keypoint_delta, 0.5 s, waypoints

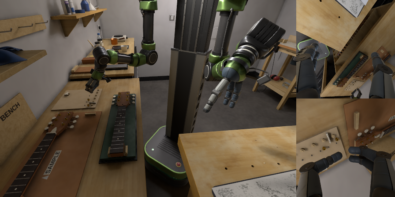R -354 446 744, -46 81 -37, -1 -42 -91, 13, tips 0 -16 130, 12 15 131, -12 14 130. L 226 283 378, -24 96 -17, -78 -29 -56, 126, tips 0 75 145, 12 -74 147, -12 -74 147. Base. Camera 557, -1 56 83, 100 2 0

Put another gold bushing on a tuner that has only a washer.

R423505460563529561594555562t500500500i500500500m500500500 L500500500 B500500500
